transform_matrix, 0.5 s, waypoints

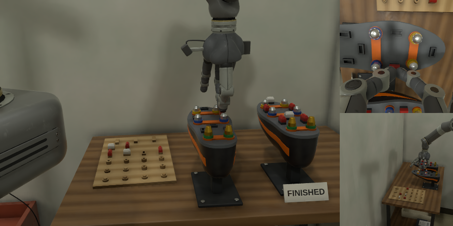R 651 -149 192, 3 2 -100, 89 45 4, 0, tips 0 -11 175, 30 117 164, 0 8 178, -30 117 163. Base. Camera -159 -379 427, 86 40 -30, 41 -91 -3
matrix: -0.454 0.890 0.035 0.651 0.891 0.454 0.018 -0.149 0.000 0.039 -0.999 0.192; gripper: 0.000; thumb: 0.000 -0.011 0.175; index: 0.030 0.117 0.164; middle: 0.000 0.008 0.178; ring: -0.030 0.117 0.163
base: 0.000 0.000 0.000

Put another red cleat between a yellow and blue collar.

matrix: -0.452 0.891 0.036 0.651 0.892 0.452 0.019 -0.148 0.001 0.040 -0.999 0.198; gripper: 0.018; thumb: 0.000 -0.022 0.176; index: 0.030 0.126 0.157; middle: 0.000 0.019 0.178; ring: -0.030 0.124 0.157
